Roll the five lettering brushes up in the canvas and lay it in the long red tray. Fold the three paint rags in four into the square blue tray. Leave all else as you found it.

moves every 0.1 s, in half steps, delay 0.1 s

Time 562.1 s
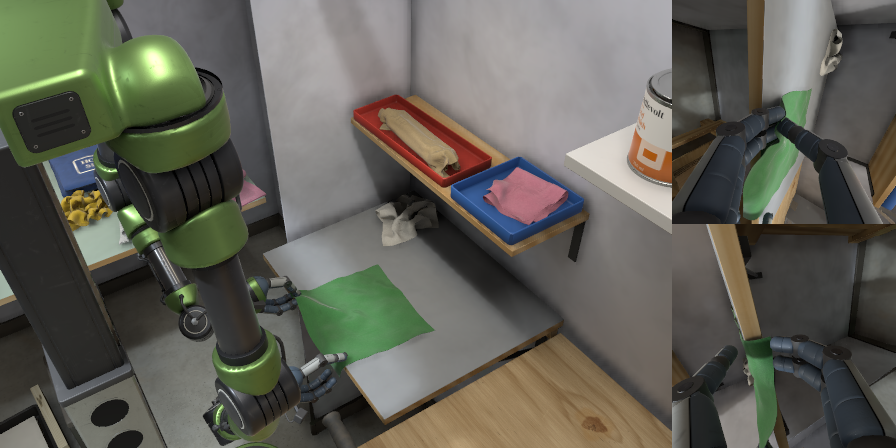C539 R477779464578543546460590482040t500438645i512495636m488495636e453698399 L456762510575547546541412525000t500500644i512492648m488491648e368694533

R519504512
R518502510
R516500509
R511500507
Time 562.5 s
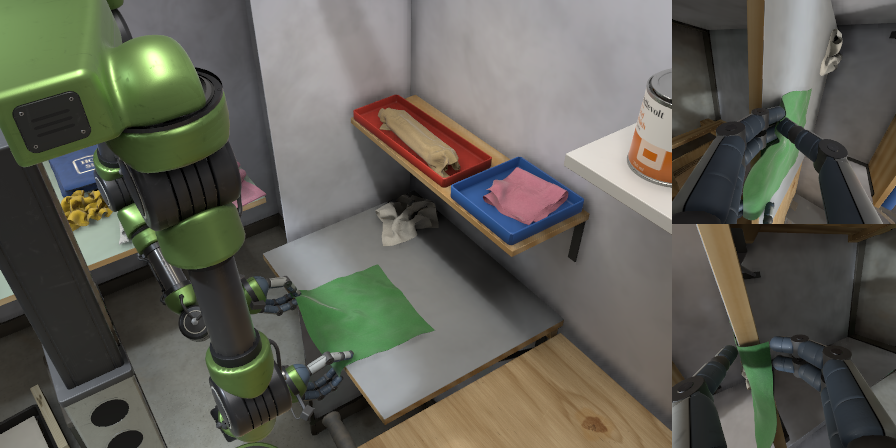C539 R479780466577544546460590482040t500438645i512495636m488495636e451698398 L456762510575547546541412525000t500500644i512492648m488491648e368694533

hold
R501496502
R500488500
R499482498
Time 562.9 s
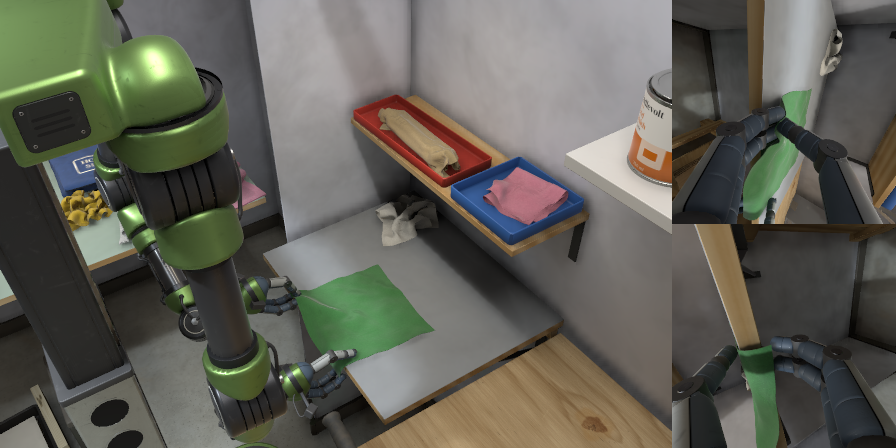C539 R480780467577544546460590482040t500438645i512495636m488495636e451698397 L456762510575547546541412525000t500500644i512492648m488491648e368694533

R499480498
R497480499
R497480499
R497482499
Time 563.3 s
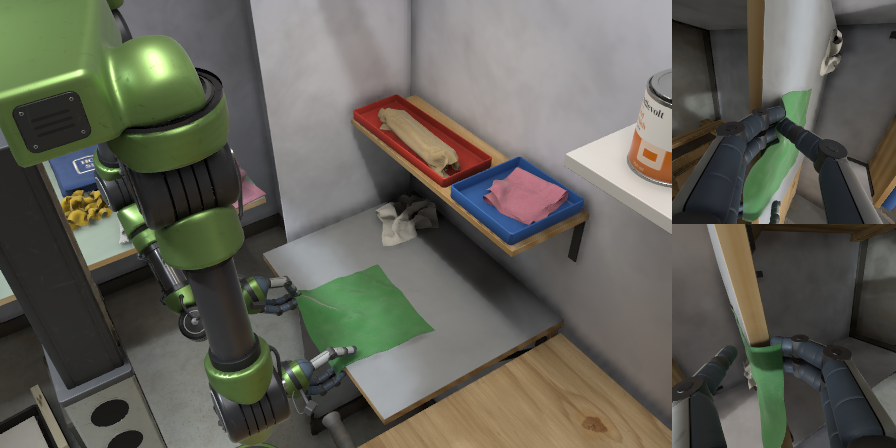C539 R480777467577544546460590482040t500438645i512495636m488495637e453697394 L456762510575547546541412525000t500500644i512492648m488491648e368694533

Ri500499499m500497498
R500492500i500495497m500493495
Ri500491495m500490494
Ri500491494m500490494
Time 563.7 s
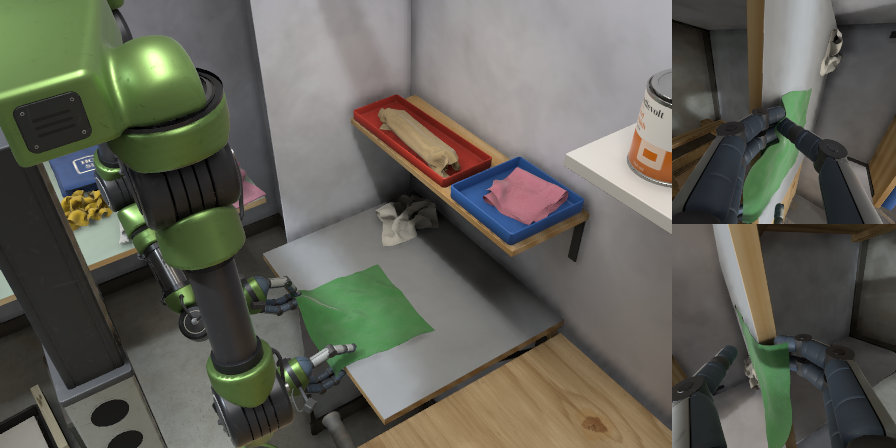C539 R480776467577544546460590481044t500438645i512499639m488499639e453697393 L456762510575547546541412525000t500500644i512492648m488491648e368694533

hold
R498496501i500491494
R497498499
R495500498
R492500496
R490496495
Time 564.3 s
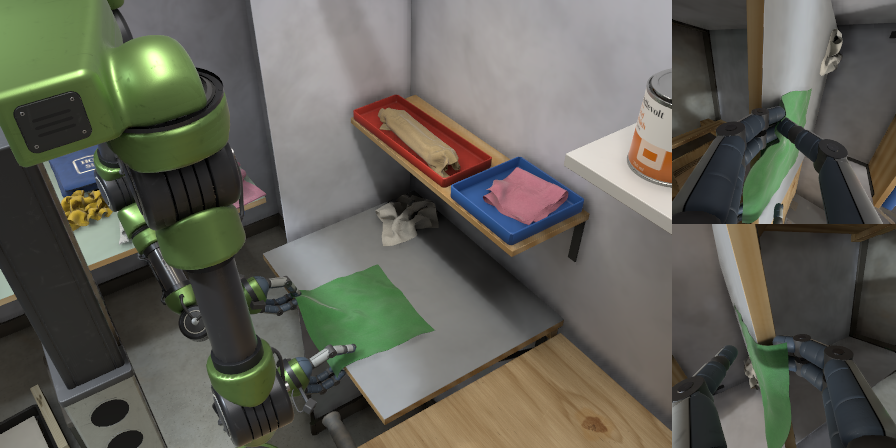C539 R480776466577544546460590482041t500438645i512495637m488497639e453697394 L456762510575547546541412525000t500500644i512492648m488491648e368694533

R489488493
R492480494i500502501m500498498
R497476497
R499476498
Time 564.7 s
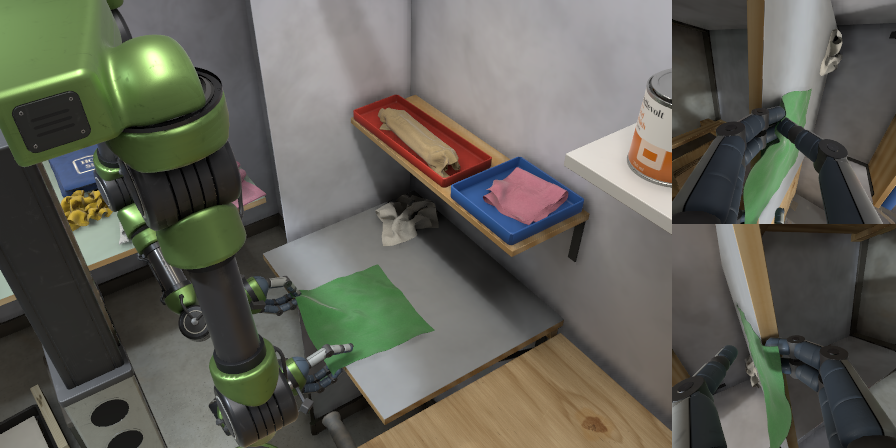C539 R479773466577544546460590482038t500438645i512494635m488493635e455696392 L456762510575547546540412525000t500500644i512492648m488491648e368694533

R500482500
hold
hold
hold
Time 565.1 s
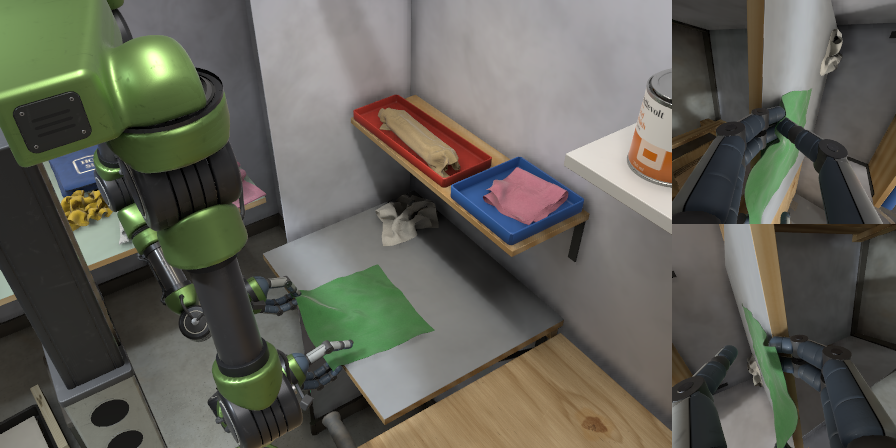C539 R479771466577544546460590482039t500438645i512495636m488494636e456696390 L456762510575547546541412525000t500500644i512492648m488491648e368694533

R498490501t500502500i500510507m500509507
R498480501t500505500i500513511m500513511
R499472503t500505500
R499470503t500505500i500504505m500504505
R501472502t500505500i500498501m500498501
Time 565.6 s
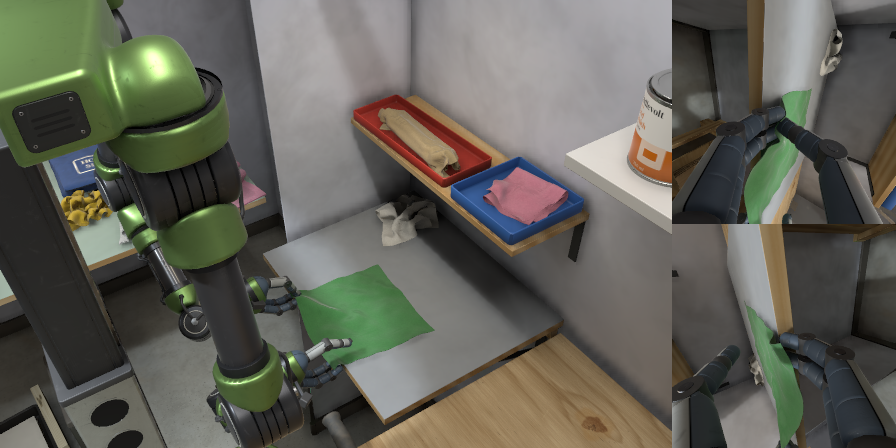C539 R479768466577544546460590482046t500444645i512507646m488506646e458695388 L456762510575547546541412525000t500500644i512492648m488491648e368694533

R501476502t500505500i500495500m500495500
Rt500505500i500495500m500494500
Rt500505500i500495500m500496500
Rt500505500i500497500
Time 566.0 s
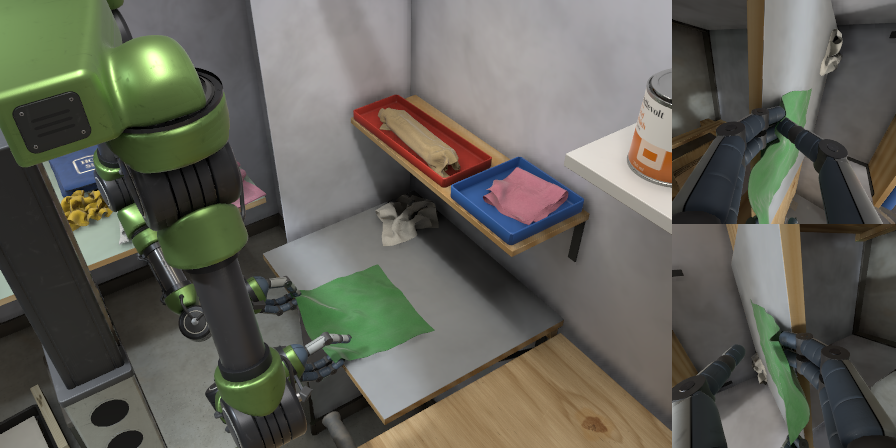C539 R479765467577544546460590482036t500449645i512503647m488502647e459694386 L456762510575547546541412525000t500500644i512492648m488491648e368694533

Rt500505500
R499498498t500505500
Rt500505500
Rt500505500
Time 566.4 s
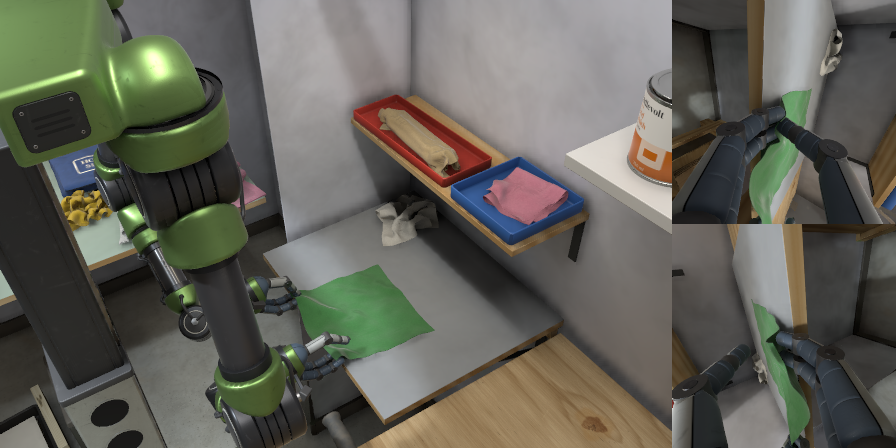C539 R479765466577544546460590482029t500455645i512500647m488500647e459694386 L456762510575547546541412525000t500500644i512492648m488491648e368694533

Rt500505500
Rt500505500
Rt500505500
Rt500505500
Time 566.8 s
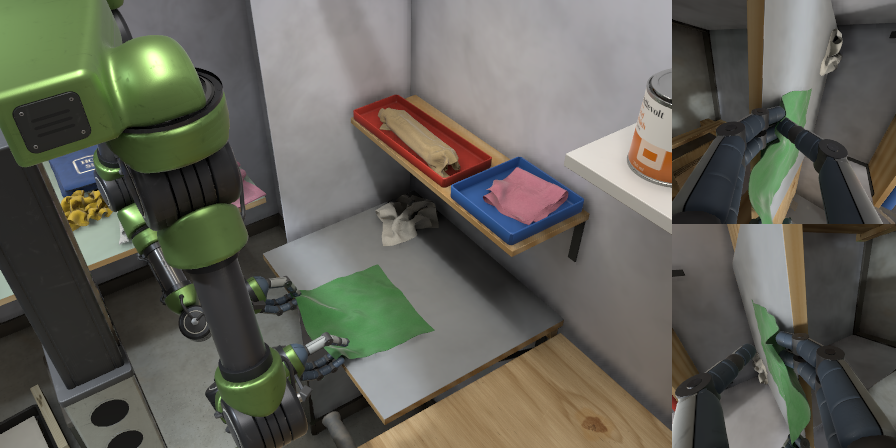C539 R479765466577544546460590482023t500461645i512500647m488500647e459694386 L456762510575547546541412525000t500500644i512492648m488491648e368694533

Rt500505500
Rt500505500
Rt500505500
Rt500505500
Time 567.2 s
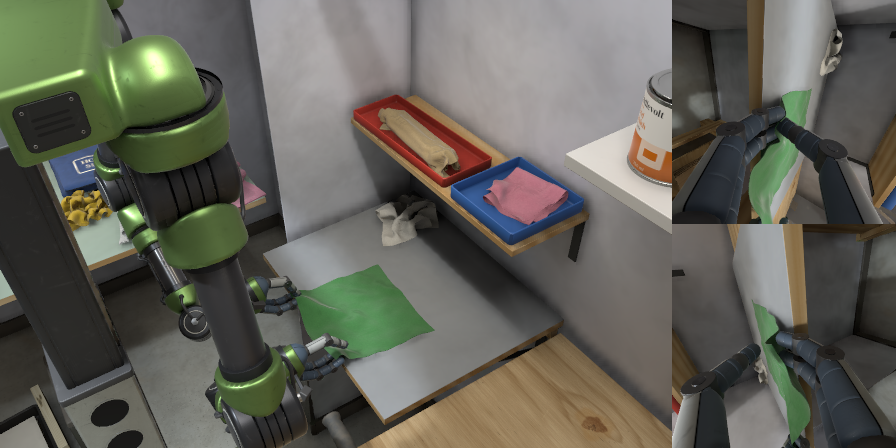C539 R479765466577544546460590482016t500467645i512500647m488500647e459694386 L456762510575547546541412525000t500500644i512492648m488491648e368694533

Rt500505500
Rt500505500
Rt500505500
Rt500505500
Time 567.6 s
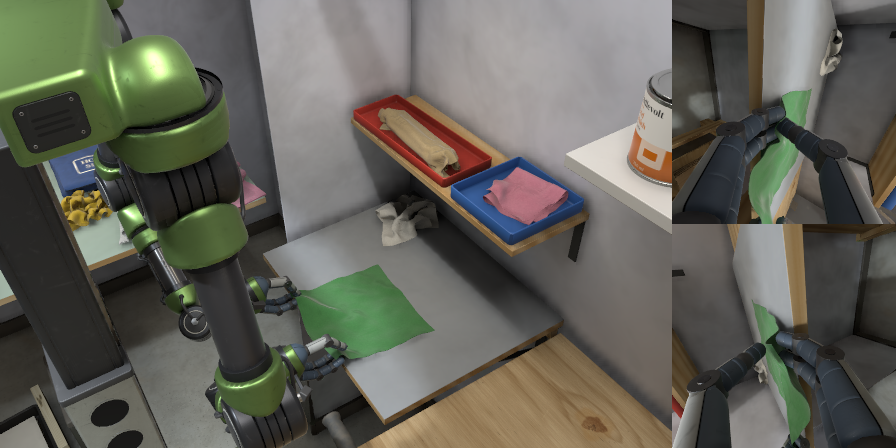C539 R479765466577544546460590482011t500473645i512500647m488500647e459694386 L456762510575547546541412525000t500500644i512492648m488491648e368694533

Rt500505500
Rt500505500
Rt500505500
Rt500505500
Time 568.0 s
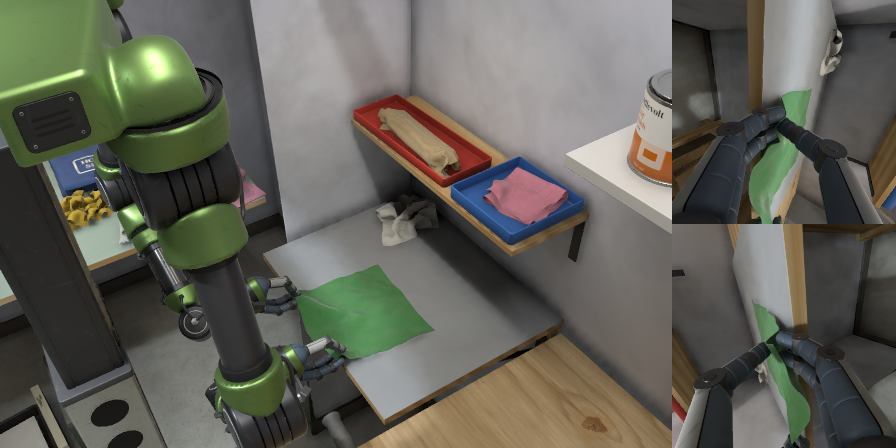C539 R479765466577544546460590482005t500479645i512500647m488500647e459694386 L456762510575547546541412525000t500500644i512492648m488491648e368694533

Rt500505500
Rt500505500
Rt500505500
Rt500505500
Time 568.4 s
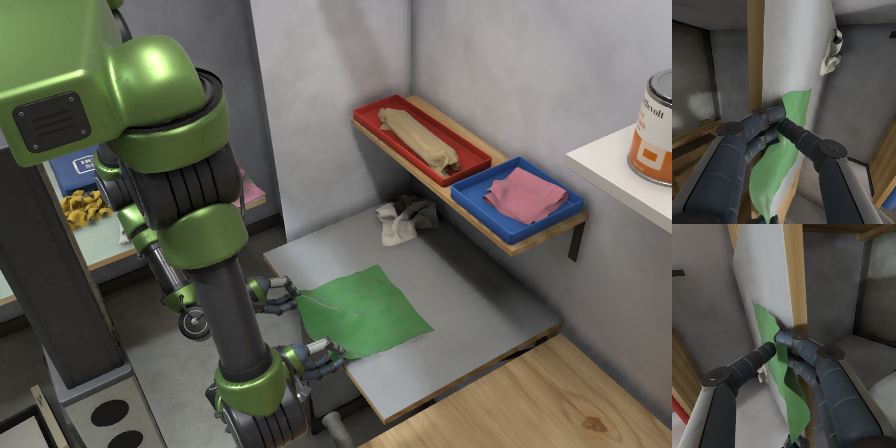C539 R479765466577544546460590482000t500485645i512500647m488500647e459694386 L456762510575547546541412525000t500500644i512492648m488491648e368694533

Rt500505500
Rt500505500
Rt500506500
Rt500506500
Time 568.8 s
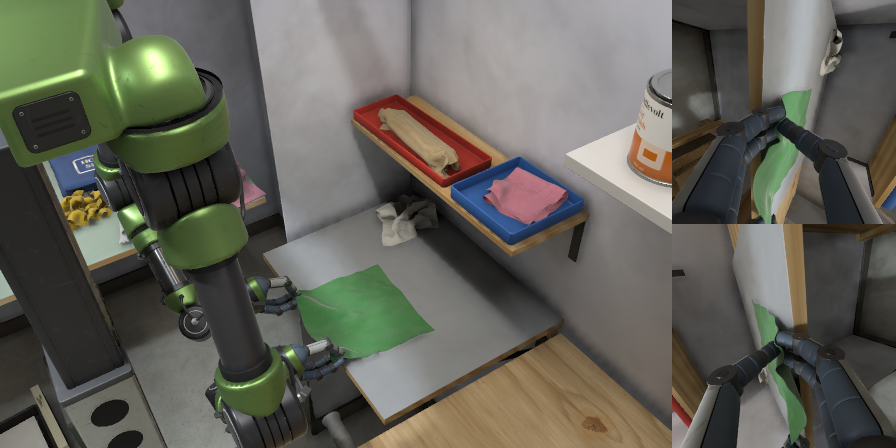C539 R479765466577544546460590482000t500489646i512501647m488501647e459694386 L456762510575547546541412525000t500500644i512492648m488491648e368694533

Rt500507499
Rt500506497i500496498m500496498
Rt500511495i500491496m500491496
Rt500517491i500486493m500486493
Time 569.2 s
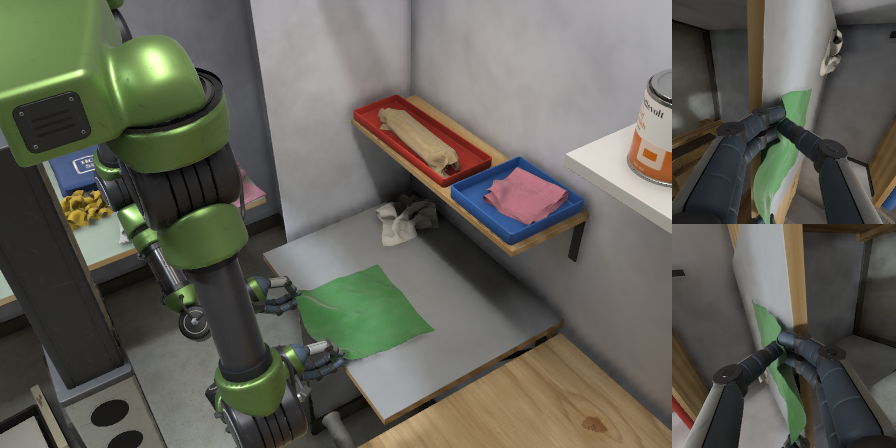C539 R479765466577544546460590482000t500492646i512501647m488502647e459694386 L456762510575547546541412525000t500500644i512492648m488491648e368694533

Rt500518490i500485492m500485492
hold
Rt500517491i500487493m500486493
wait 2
R504494501496500506500 L503496501496500506500
R509486501492500513500 L508490504492500513500
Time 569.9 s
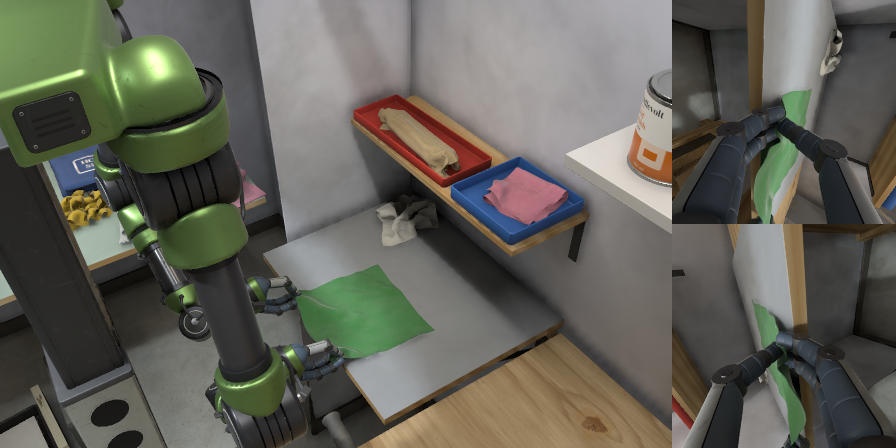C539 R479765466577544546460590482000t500492646i512500646m488501647e459694385 L456762510575547546541412525000t500500644i512492648m488491648e368694534

R517478500488500521500 L513482506488500521500
R520472502486502528500 L515476507486500526500
R523468500485502531500 L518474509483500529500
R524464502483502531500 L518472509481502530500
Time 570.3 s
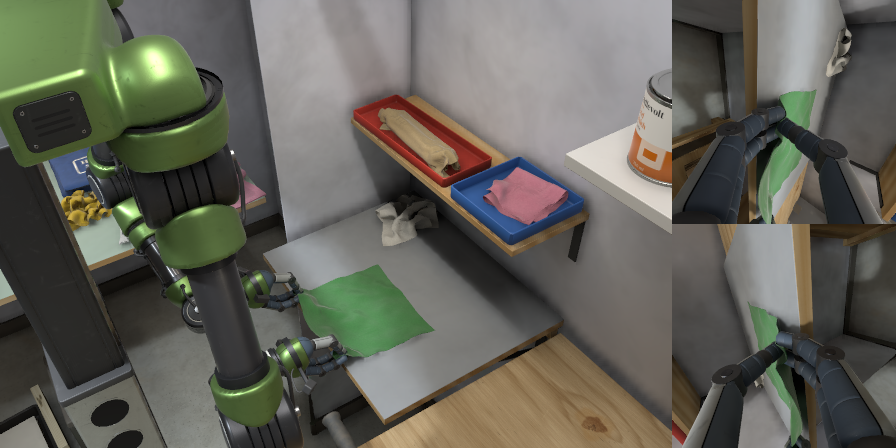C539 R482762467572556542449583476000t500492646i512500646m488501647e456690375 L458759511569559542550419530000t500500644i512492648m488491648e361692535

R526464502483500531500 L520472510481502530500i500518492
R527464503483500531500 L520470510481502530500
R527464505483500531500 L524470513481500532500
R528464507483500531500 L529468515481500532500
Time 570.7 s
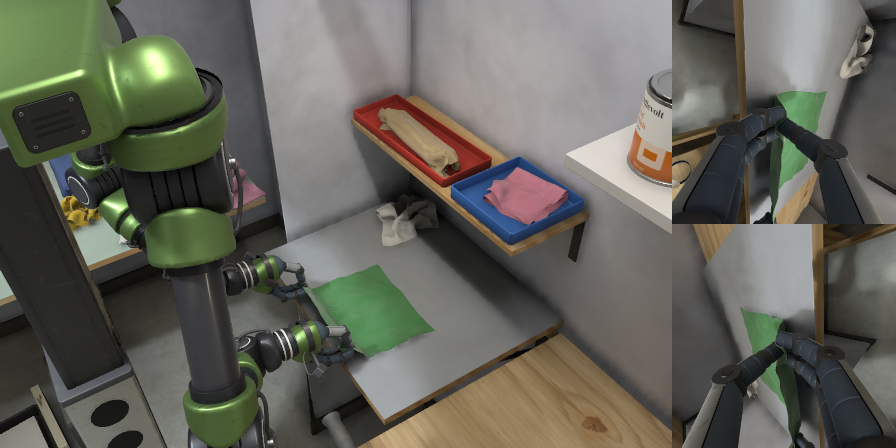C539 R486757467560572535435570469000t500492646i512500646m488501647e445687366 L461756513557574535564433538000t500500645i512493648m488491648e352690531

R531466510481500532500 L533468516481500532500
R532466512481500532500 L536466517481500530500
R535466515481500532500 L536466519481500530500
R536466517483500531500 L537468521481500530500
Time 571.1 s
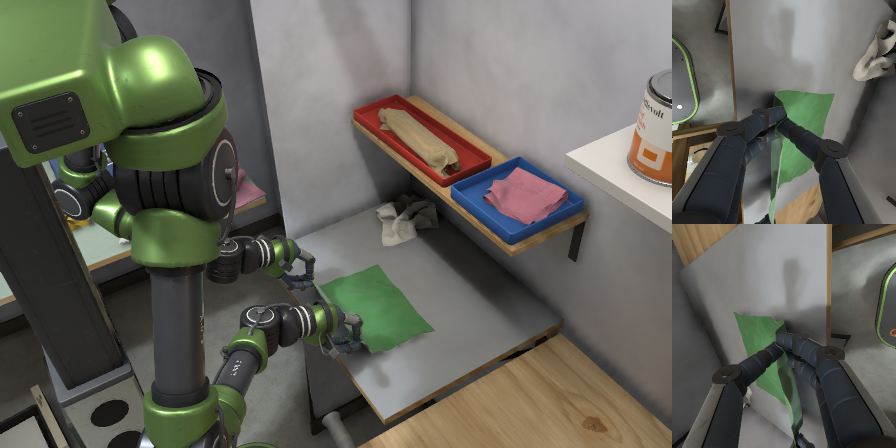C539 R491751469545586525423551462000t500492646i512500646m488501647e430687368 L466750515541588525575452545000t500500645i512493648m488491648e350692521

R538468518483498531500 L540470524481500530500
R541472520483498531500 L543476525483500529500
R543476521481498532500 L547480526483502529500
R546482522481500532500 L547486526485502529500
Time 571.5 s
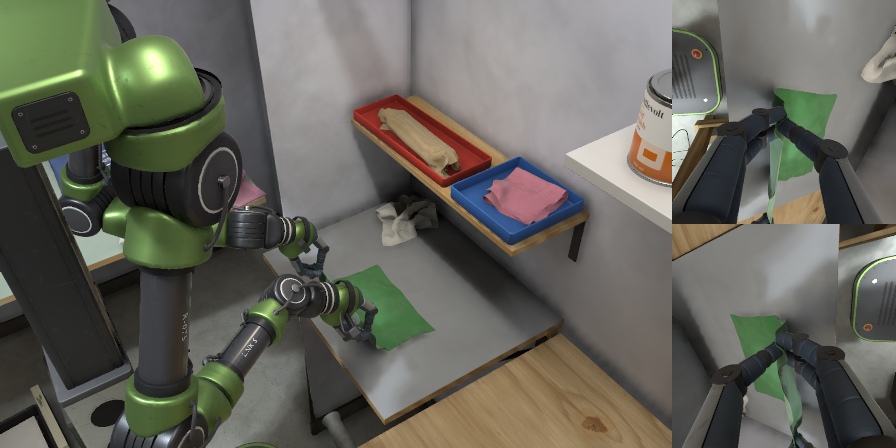C539 R496747471531593519416536459000t500492646i512500646m488501647e424691380 L472747519528595517581467549000t500500645i512493648m488491648e358695512

R547488524483500529500 L549490525484502527500
R547494524482498527500 L547496526486500526500
R547500524483498525500 L547502526487500524500
R546504522485498524500 L545506525490500520500
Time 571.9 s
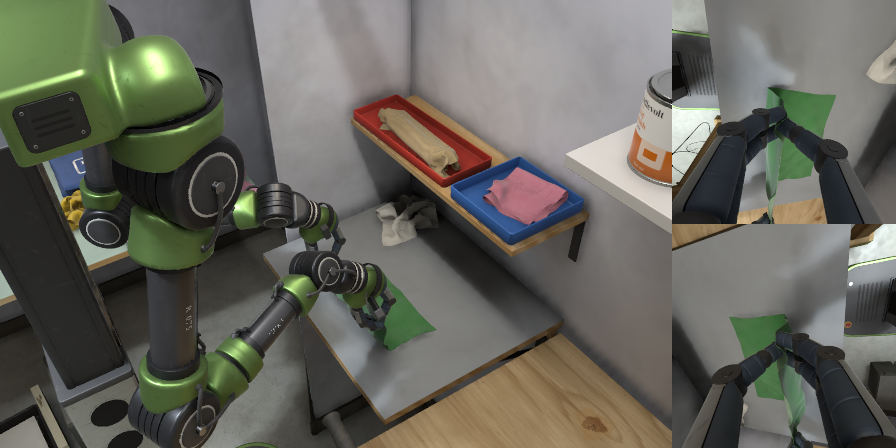C539 R504745475516598510412519456000t500492646i512500646m488501647e428696394 L480745522514599508585484551000t500500645i512493648m488491648e372699508

R546510522486500522500i500488494 L543512525491500518500
R543516521488500519500 L542516523491500518500
R541520522489500517500 L540520524493500515500
R539524520491500516500 L538524523493500515500
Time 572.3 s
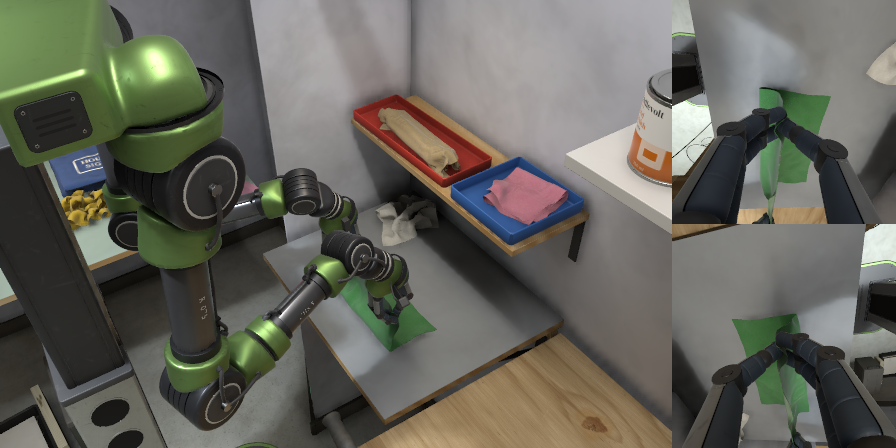C539 R511747479505600503411506455000t500492646i512500646m488501647e436699406 L487747526504600502586495551000t500500645i512493648m488491648e385700508

R536530519492500513500 L535528522494500513500
R534532518491500512500 L533532520495500510500
R529534517493500509500 L530532519497500510500
R527532516494500508500 L527532518496498508500
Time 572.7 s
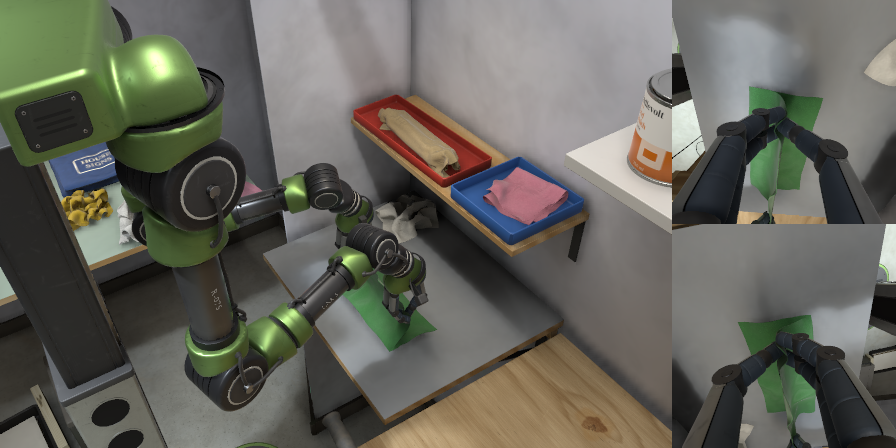C539 R518751482498600499411498454000t500492646i512500646m488501647e443700414 L493751530498600498586503551000t500500645i512493648m488492648e395699510

R520530514496500508500 L522528515498498507500
R514524510496500506500 L515522512
R506516504 L509514507499500504500
R501508502
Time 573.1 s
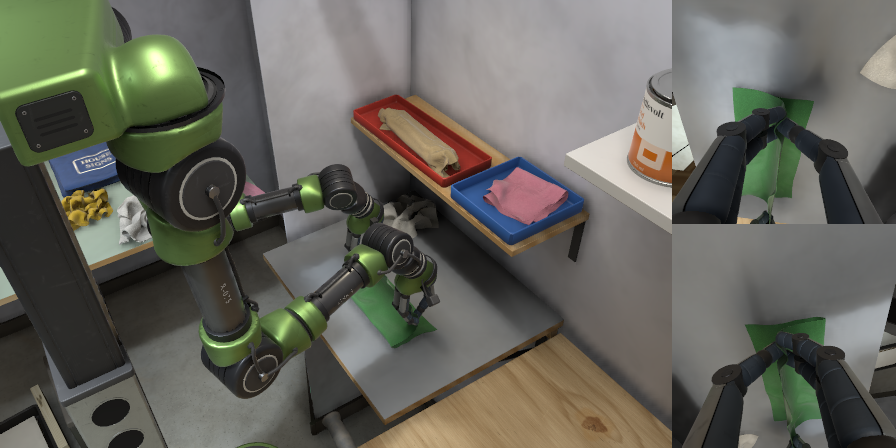C539 R521755484495600497411494454000t500492646i512500646m488501647e447699417 L498755532495600496586506551000t500500645i512493648m488492648e400699511

hold
hold
R495502498
hold
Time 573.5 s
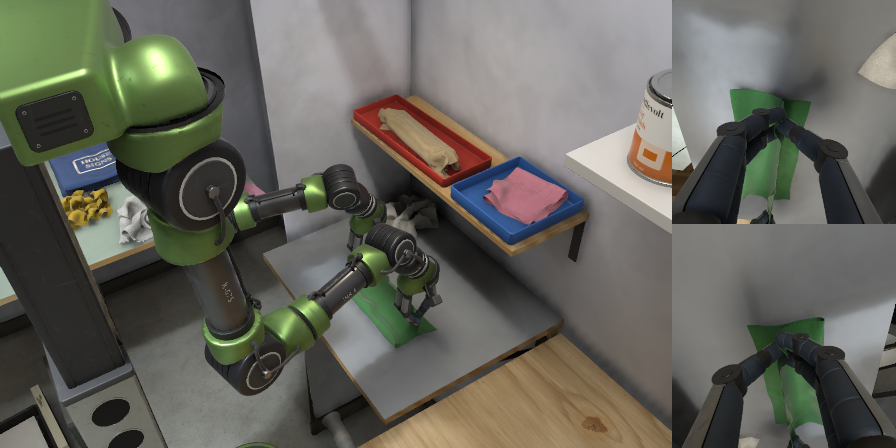C539 R522756485495600497411494454000t500492646i512500646m488501647e447699418 L498756533494600496586507551000t500500645i512493648m488492648e401698511

R497504499 L496506499
R500510500 L499510503
R503516503497502503500 L503516503
R506522506 L506520506
R509524507 L509524507
